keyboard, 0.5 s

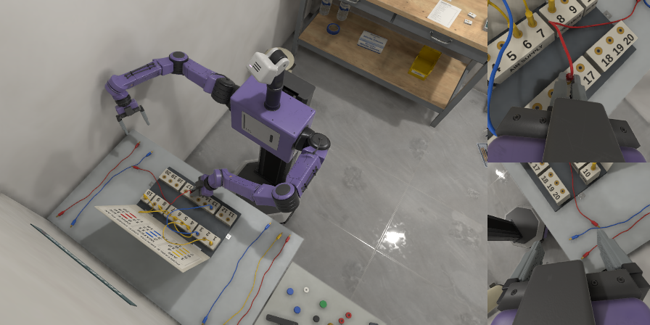R -482 1392 866, 27 84 -47, -87 0 -49, 94. L -220 1552 602, -66 75 -4, -7 0 100, 11. Base. Camera 2477, 1 90 44, 100 -1 0

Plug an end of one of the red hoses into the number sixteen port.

L> f8 x11
